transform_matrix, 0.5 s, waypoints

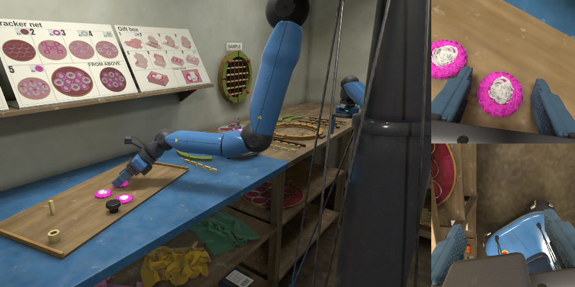R 572 -187 857, 0 0 -100, -42 -91 0, 94. L 210 756 795, 1 77 -64, 100 -1 -1, 70. Base. Camera -788 405 1233, 95 1 -30, 0 -100 -1
right matrix: 0.906 -0.422 0.003 0.572 -0.422 -0.906 0.001 -0.187 0.003 -0.003 -1.000 0.857; gripper: 0.094
left matrix: 0.012 1.000 0.007 0.210 0.641 -0.013 0.767 0.756 0.767 -0.005 -0.641 0.795; gripper: 0.070
base: 0.000 0.000 0.000

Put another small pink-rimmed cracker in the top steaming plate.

right matrix: 0.906 -0.422 0.003 0.572 -0.422 -0.906 0.002 -0.187 0.002 -0.003 -1.000 0.857
left matrix: 0.013 1.000 0.008 0.211 0.640 -0.014 0.768 0.757 0.768 -0.005 -0.640 0.792; gripper: 0.064
base: 0.000 0.000 -0.001
